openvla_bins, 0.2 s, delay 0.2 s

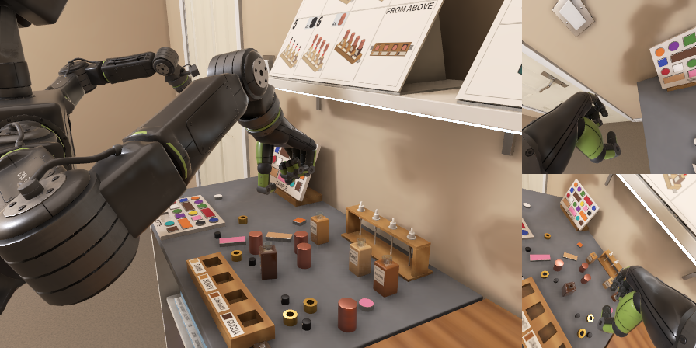R 34 28 674, 4 95 31, 65 -26 71, 18, tips 17 24 106, 17 70 107, 6 43 74, -10 40 66, -22 39 59. L -190 -168 1299, 4 95 31, -65 26 -71, 17, tips 17 -24 106, 17 -70 107, 6 -43 74, -10 -40 66, -21 -39 60. Base. Camera 448, -4 -95 -31

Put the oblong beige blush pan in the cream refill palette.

128 128 129 128 128 128 47 128 128 128 128 128 128 128 128 128 128 128 128 128 128 128 128 128 129 128 128 128 47 128 128 128 128 128 128 128 128 128 128 128 128 128 128 128 128 125 133
